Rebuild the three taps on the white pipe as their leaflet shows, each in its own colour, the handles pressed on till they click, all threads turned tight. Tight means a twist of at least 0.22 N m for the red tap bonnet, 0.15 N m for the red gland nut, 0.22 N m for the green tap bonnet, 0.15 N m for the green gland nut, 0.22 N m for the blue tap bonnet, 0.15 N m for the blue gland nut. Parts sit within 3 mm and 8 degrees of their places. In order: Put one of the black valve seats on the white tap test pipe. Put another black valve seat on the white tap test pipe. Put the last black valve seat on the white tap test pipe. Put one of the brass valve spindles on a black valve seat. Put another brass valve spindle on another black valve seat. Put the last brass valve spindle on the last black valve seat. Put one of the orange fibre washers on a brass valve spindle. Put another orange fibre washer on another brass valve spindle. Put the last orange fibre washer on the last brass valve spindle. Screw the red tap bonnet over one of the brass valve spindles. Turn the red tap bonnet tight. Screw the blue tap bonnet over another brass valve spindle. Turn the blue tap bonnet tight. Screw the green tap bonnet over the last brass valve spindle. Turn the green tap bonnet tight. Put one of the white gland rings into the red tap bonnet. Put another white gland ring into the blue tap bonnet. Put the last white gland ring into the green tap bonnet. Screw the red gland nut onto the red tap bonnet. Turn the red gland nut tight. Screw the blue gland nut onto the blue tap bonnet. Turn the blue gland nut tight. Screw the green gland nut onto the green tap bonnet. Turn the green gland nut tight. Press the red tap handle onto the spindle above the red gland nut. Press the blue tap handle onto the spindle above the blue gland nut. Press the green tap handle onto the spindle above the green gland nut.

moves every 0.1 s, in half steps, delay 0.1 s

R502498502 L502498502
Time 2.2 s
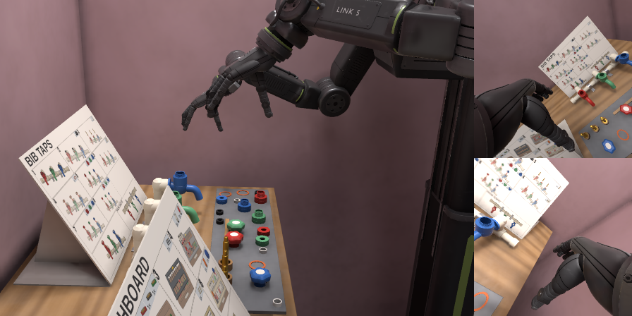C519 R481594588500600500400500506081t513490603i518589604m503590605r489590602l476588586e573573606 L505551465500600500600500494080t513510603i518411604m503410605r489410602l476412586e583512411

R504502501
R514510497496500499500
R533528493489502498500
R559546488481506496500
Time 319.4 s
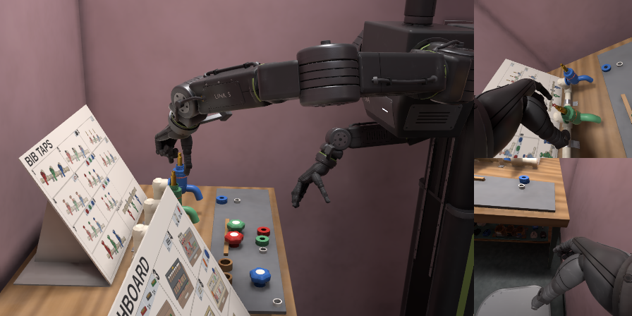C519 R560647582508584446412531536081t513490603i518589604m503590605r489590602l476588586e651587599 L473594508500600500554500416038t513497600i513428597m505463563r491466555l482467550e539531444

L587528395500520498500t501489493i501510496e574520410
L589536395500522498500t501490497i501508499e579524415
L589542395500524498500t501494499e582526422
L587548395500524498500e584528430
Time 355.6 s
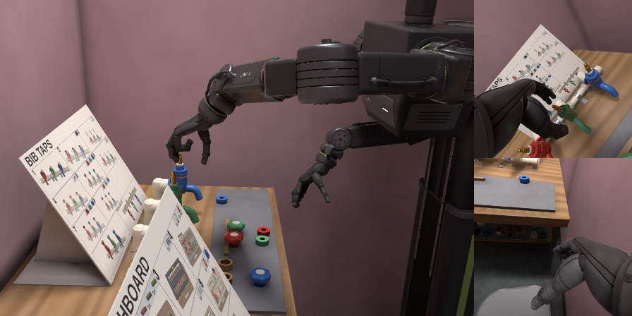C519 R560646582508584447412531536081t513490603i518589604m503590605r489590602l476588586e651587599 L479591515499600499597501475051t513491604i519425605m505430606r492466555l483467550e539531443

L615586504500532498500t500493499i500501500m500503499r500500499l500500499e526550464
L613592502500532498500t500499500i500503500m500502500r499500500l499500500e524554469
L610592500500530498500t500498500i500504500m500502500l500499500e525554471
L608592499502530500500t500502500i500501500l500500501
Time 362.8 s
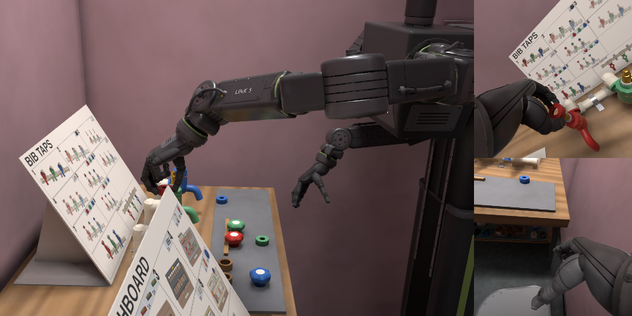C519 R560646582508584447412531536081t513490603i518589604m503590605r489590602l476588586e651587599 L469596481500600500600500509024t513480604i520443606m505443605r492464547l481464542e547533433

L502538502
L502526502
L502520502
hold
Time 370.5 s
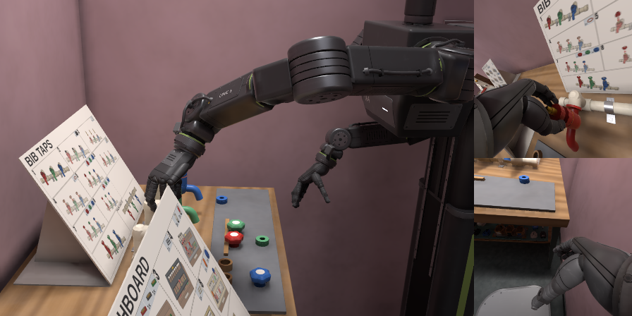C519 R560647582508584447412531536081t513490603i518589604m503590605r489590602l476588586e651586599 L469605481500600501570500572028t512482604i520441605m505441605r492466555l482468550e536530448

Li500504500m500505500
L502498500i500504500m500500499
Lt500493499i499502499m500503498l500500499
Lt501484497i499505499m500507497r500500498l500500498
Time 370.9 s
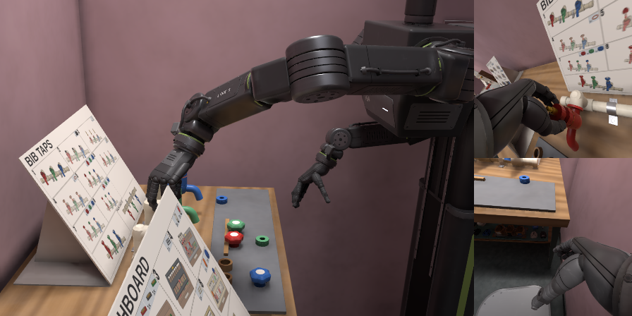C519 R560646582508584447412531536081t513490603i518589604m503590605r489590602l476588586e651586599 L469605480500600500568500574028t513484604i520444605m505443605r492466555l482468550e535530450

Lt502478494i499508497m500510496l501500498
Li499510497m500510496r500500497l501500498
L502498500500532500500t502479494i499511497m499512496l501500498
L500498500500578500500r500500498e530490447
L500498500502618500500t503479494r500500498l500500498
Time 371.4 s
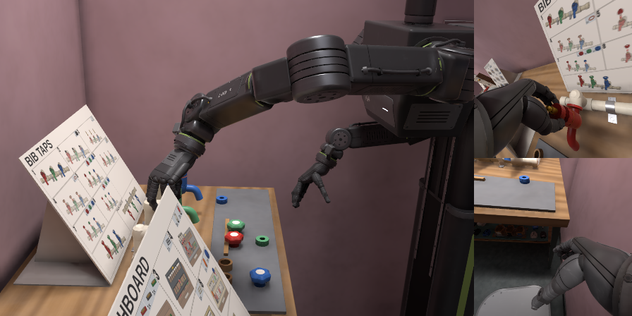C519 R560646582508584447412531536081t513490603i518589604m503590605r489590602l476588586e651586599 L469605480500600500573500568023t512480604i520444605m505445605r492466552l483468547e536530449

L502498500502640500500t503477493i498511497r500500498l500500498e552486422
L502498502502638500500r500500498e549498431
L502500502500630502500t501477493r500500498l500499498
L502498502502618502500i498512496r500500498
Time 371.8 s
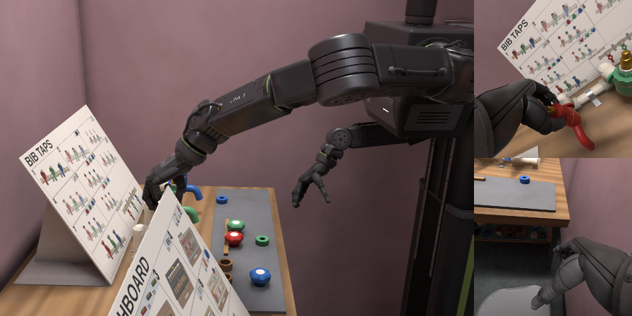C519 R560646582508584447412531536081t513490603i518589604m503590605r489590602l476588586e651587599 L469605480502600500600498501023t514480604i520444605m504445605r492466550l482467545e543528438

L502498500503610504500
L500498500503604504500
L500498500503606504500t500478493m501512495r500499499l500499499
L500498500502620502500
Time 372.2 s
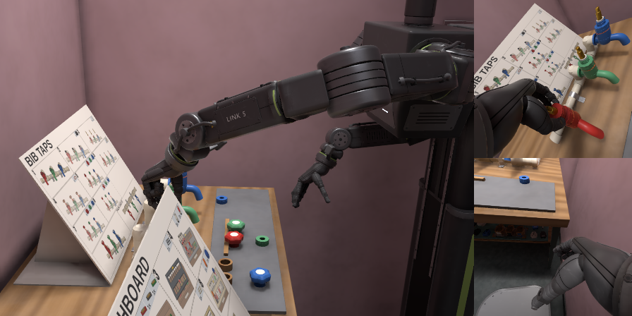C519 R560646582508584447412531536081t513490603i518589604m503590605r489590602l476588586e651587599 L469605481501600499582498443023t514480604i520444605m504445605r492466548l482467544e546531433

L500498500504634499500e462576554
L502498502504646499500
L503498504506638501500t498478493m499511496r499499499l500499499
L505498503506600501500
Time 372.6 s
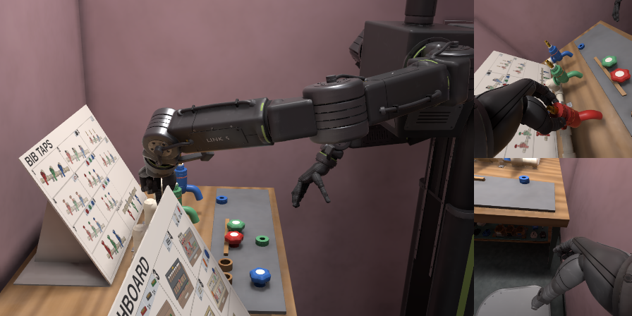C519 R560646582508584447412531536081t513490603i518589604m503590605r489590602l476588586e651587599 L468605481501600497522497403023t515480604i520443605m506445605r492465548l482466543e542544439

Lt498484496i499509498m499508497r500499500
Lt500495499i500503499m500502499r500500501l500501501
L502500500500496500500t501501500i500499500m501500500r501501501
L502500500498452498500t501501500i500498500m501499500e531488441
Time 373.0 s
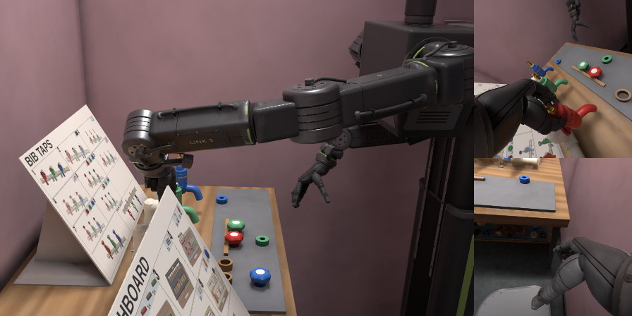C519 R560646582508584447412531536081t513490603i518589604m503590605r489590602l476588586e651587599 L468605481500600500490500401024t514480605i520443605m505445605r492465547l482465543e535547452

L502500498498406500500t500502500i500498500m501498500
L504498497500370500500t500502500i500498500m500498500e567456385
L506496499502358502500t499504500i500496500m500494500r500500501l501500501
L507494503505368503500t498502500i499496500r500501502l501501503
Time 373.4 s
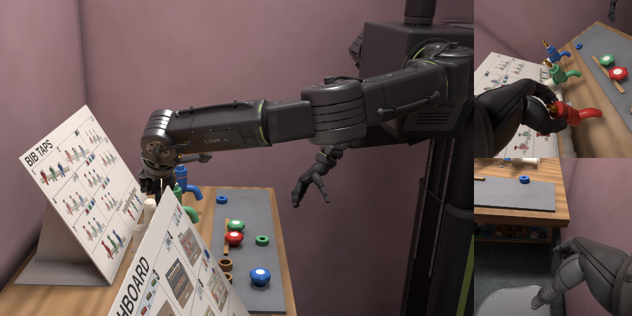C519 R560646582508584447412531536081t513490603i518589604m503590605r489590602l476588586e651587599 L468605480501600497539497408030t515483605i520439605m506442606r492466548l482466543e541544440

L505496505507384503500m500496500r499501505l500501502
L505498505505396503500i499500500r499500503l500501505e504426499
L505498505504398501500i500501500r499500502e500466502
L505498503502394502500t499499500r500500502e498502502
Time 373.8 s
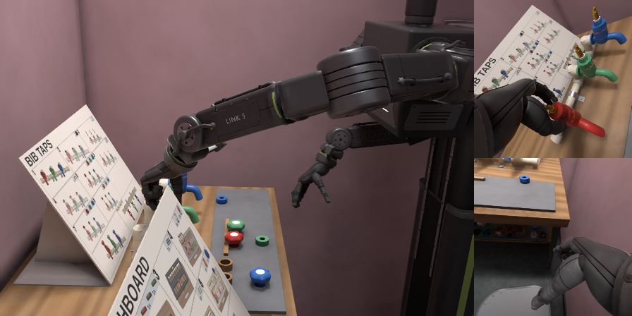C519 R560646582508584447412531536081t513490603i518589604m503590605r489590602l476588586e651587599 L469605480501600498588498452035t513485605i519436605m506437606r492466552l482467547e546532434

L500494500501384504500
L498494498499370504500r500500502l500500501
L498494500499360504500t500495500i500505500m499506500r500500502
L500496502499354504500e442504585
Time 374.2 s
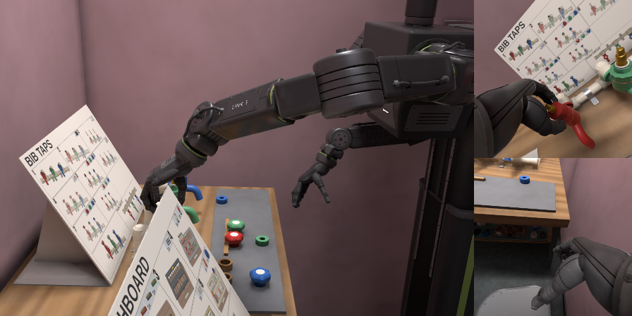C519 R560646582508584447412531536081t513490603i518589604m503590605r489590602l476588586e651587599 L469605480502600501599498515034t513484605i520437605m506437606r492467554l482467550e545532435

L502496502496372503500t500495500i500505500m500506500e445486591
L502496502496414503500t500501500i500505500m500506500
Li500505500m500506500
Li500503500m500501499
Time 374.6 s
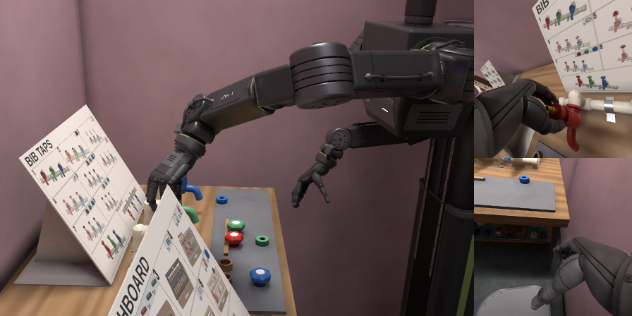C519 R560647582508584447412531536081t513490603i518589604m503590605r489590602l476588586e651587599 L469605480500600501570500571027t511483605i520443606m505443606r492467555l482467550e537532447

Lt502488498i500503499m500505498r500500499
Lt503478495i499506498m500508496r500500498l501500498
Lt502478494i499507497m500509496r500500497
Lt502481495i499507498
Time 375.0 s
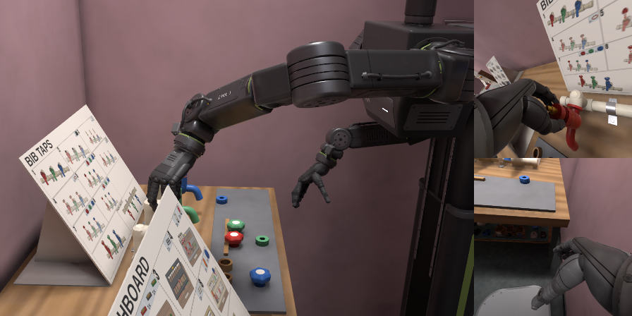C519 R560646582508584447412531536081t513490603i518589604m503590605r489590602l476588586e651587599 L469605480500600500568500574024t512481605i520444605m506444606r492467554l482467549e536532449

L502498500500520500500m499510496r500500498l501500498
L502498500500564500500r500500498e524484458
L500498500500606500500r500500498l500500498
L500498500500634500500t501481495i499508498r500500498l500500498
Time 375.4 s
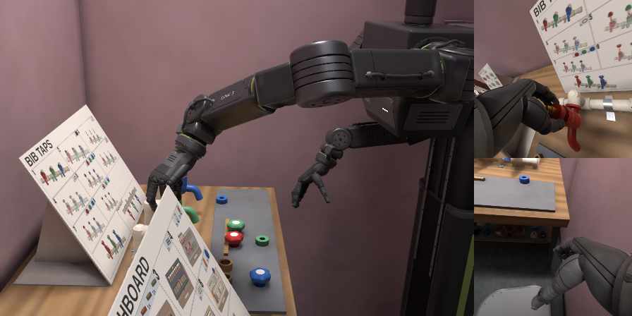C519 R560646582508584447412531536081t513490603i518589604m503590605r489590602l476588586e651587599 L469605480500600500580500560024t512480605i520444605m505444605r492467552l483467547e537531447

L502498502500640500500t502479494i498510497m500510496r500500498e549488431
L502498502500632500500t502476493i498511497m500511496r500500498l500500498
L502498502502620500500t502476492m500512495r500499498
L502496502502610502500t501476492i499512496l500499499
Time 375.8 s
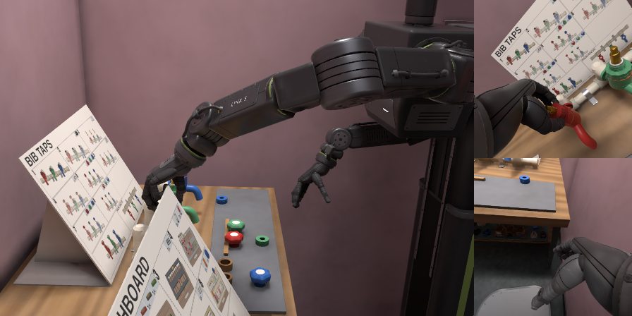C519 R560646582508584447412531536081t513490603i518589604m503590605r489590602l476588586e651587599 L469605480502600499599498489023t512480605i519443605m505444605r492467549l482467545e544529436

L500496502503604504500l500499499
L500496500503600504500
L500496500502608502500r500499499l500499499
L500496500502624502500
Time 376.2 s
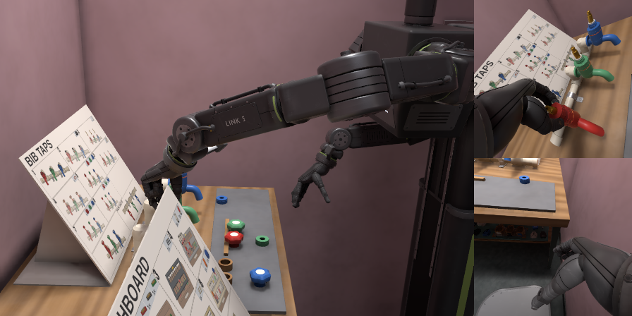C519 R560646582508584447412531536081t513490603i518589604m503590605r489590602l476588586e651587599 L469605480501600498577498436023t511479604i520443605m505444605r492466548l482466544e546533433

L502496502504640501500
L502498502504648501500
L505498503506622499500t500478492i498513496r499499499
L505496503506576499500t499479493r499499500
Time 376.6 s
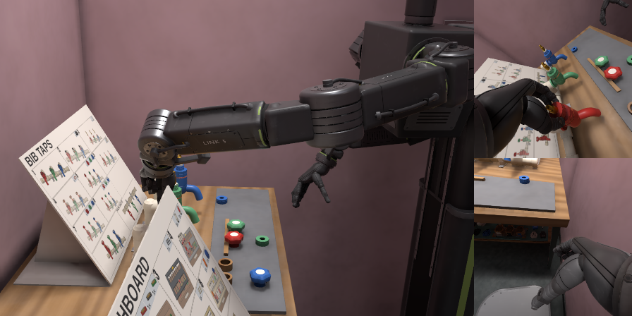C519 R560646582508584447412531536081t513490603i518589604m503590605r489590602l476588586e651587599 L468605480500600498512498401023t513479604i521442605m505444605r492465547l482465543e541545441

Lt499490498i499506499m500506498
L504496501t500499500i500499500m500499500r501501500
L502498500498474500500t501500500i500498500e512488469
L502498500498426500500t501501500i500498500m500498500
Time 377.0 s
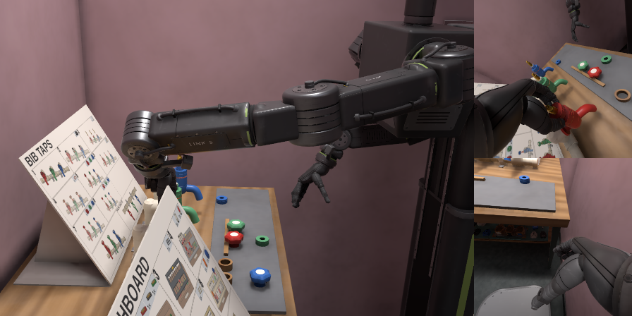C519 R560646582508584447412531536081t513490603i518589604m503590605r489590602l476588586e651587599 L469605481500600500490500401026t513481605i521442605m505442606r492465547l482465543e535548452

L502498500498384500500t500501500i500498500m500498500
L504498499500362500500t500503500i500497500m500497500e565450395
L504496501502364502500t500504500i500495500m500496500r500501502l500502502
L505496503505376503500t500503500i499497500r499500504l500501504
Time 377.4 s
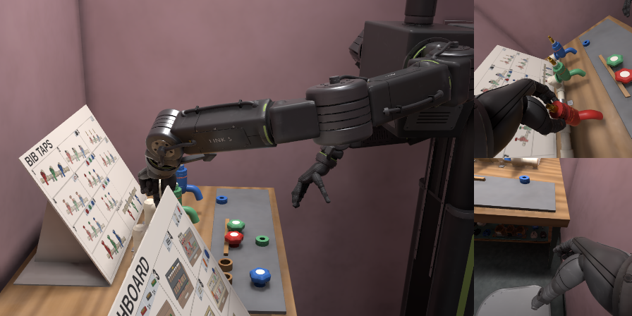C519 R560646582508584447412531536081t513490603i518589604m503590605r489590602l476588586e651587599 L468605480501600497548496413031t513483605i521438605m505440606r492466547l482465543e543543438

L507498507505390505500i499499500r499501504
L507498507505396503500t499500500i499501500l500500502e504450497
L505498505505394503500r500500504l500500501e502498498
L502496502503388504500i500501500l500500501
